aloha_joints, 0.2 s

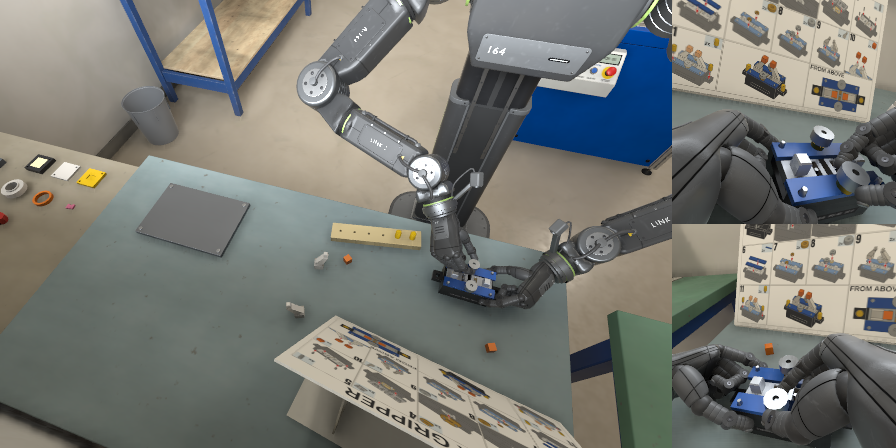R joints 41 41 -74 112 12 -40 107, 485 -6 60, 6 73 -69, 100 -9 0, 7, tips 13 26 104, 12 55 105, 6 36 61, -8 34 55, -18 33 50. L joints 52 44 -91 97 -19 -10 150, 511 34 29, -1 -85 -53, -100 1 0, 35, tips 13 -7 104, 13 -72 105, 5 -37 52, -8 -36 47, -18 -36 43. Torso joints 782. Base. Camera 855 -163 677, -52 -17 -84, -30 95 -1
[0.899, 0.770, -1.586, 1.686, -0.328, -0.175, 2.618, 0.44, 0.013, -0.007, 0.104, 0.013, -0.072, 0.105, 0.005, -0.037, 0.052, -0.008, -0.036, 0.047, -0.018, -0.036, 0.043, 0.715, 0.718, -1.289, 1.958, 0.218, -0.691, 1.876, 0.09, 0.013, 0.026, 0.104, 0.012, 0.055, 0.105, 0.006, 0.036, 0.061, -0.008, 0.034, 0.055, -0.018, 0.033, 0.050, 0.782, 0.000, 0.000, 0.000]

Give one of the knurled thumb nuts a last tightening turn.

[0.899, 0.771, -1.586, 1.689, -0.327, -0.178, 2.618, 0.25, 0.015, -0.021, 0.103, 0.014, -0.057, 0.104, 0.005, -0.037, 0.052, -0.008, -0.036, 0.047, -0.018, -0.035, 0.043, 0.705, 0.714, -1.281, 1.967, 0.198, -0.713, 1.894, 0.00, 0.017, 0.062, 0.084, 0.020, 0.017, 0.082, 0.006, 0.036, 0.059, -0.008, 0.034, 0.052, -0.017, 0.033, 0.048, 0.782, 0.000, 0.000, 0.000]
